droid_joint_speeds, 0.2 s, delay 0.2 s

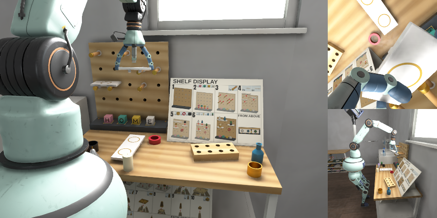R joints 5 30 81 2 70 -22, 525 -37 339, -13 3 -99, 95 29 -11, 114, tips 0 27 105, 71 39 146, -77 42 143. Torso joints 301. Base. Camera -424 -311 502, 93 15 -33, 15 -99 -2

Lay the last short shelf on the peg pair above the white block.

[0.05, 0.27, -0.42, 0.02, -0.32, 0.57, 0.30, 0.000, 0.000, 0.000, 0.000, 0.000, 0.000, 0.000, 0.000, 0.000, 0.000, 0.000, 0.000, 0.00]
